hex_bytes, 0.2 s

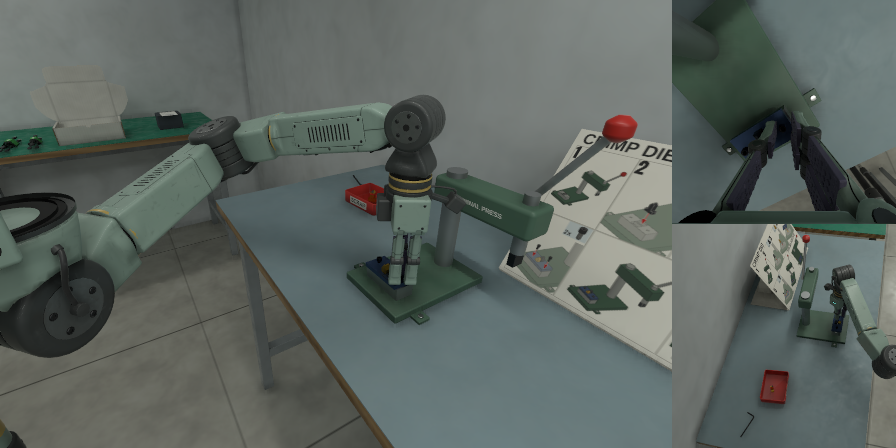R 109 348 489, 0 100 0, -4 0 -100, 18. Base. Camera 416, 0 47 88, 100 1 0

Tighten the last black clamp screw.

8037FF7BF800800800D99800800800
